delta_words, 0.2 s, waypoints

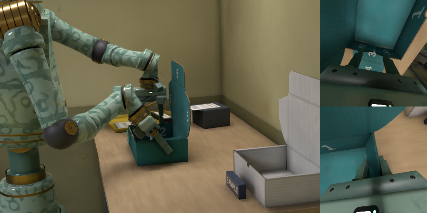R -1 483 1594, 59 80 -6, 17 -20 -97, 33. L -52 446 1823, 0 100 0, -98 0 -18, 57. Base. Camera 1377, -1 21 98, 100 5 0

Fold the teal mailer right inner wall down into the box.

R right 2 down 2 near 6 tipaway 0 close 22 L down 7 tipaway 0 open 1 B500500500
